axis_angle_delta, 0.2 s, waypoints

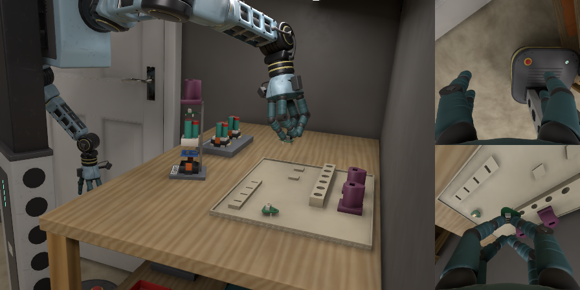R 333 -593 1014, -3 -35 -94, 99 -12 1, 5, tips 19 -10 131, 19 11 132, -19 5 130, -19 -7 130. L 182 248 588, 0 0 -100, 0 -100 0, 112, tips 19 66 131, 19 -66 131, -19 -66 131, -19 66 131. Base. Camera -372 -1151 1224, 63 73 -27, 77 -64 5

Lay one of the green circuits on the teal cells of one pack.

right position: 1.8 8.4 -0.2; rotation: 0.05 0.01 -1.00 11.5; gripper: 0.0; thumb: 0.0 0.7 -0.3; index: 0.0 -1.0 -0.4; middle: 0.0 -0.7 -0.3; ring: 0.0 0.7 -0.3
left position: 0.0 0.0 0.0; rotation: -0.87 -0.50 0.03 0.1; ring: 0.0 0.0 0.0
base: 0.0 0.0 0.0
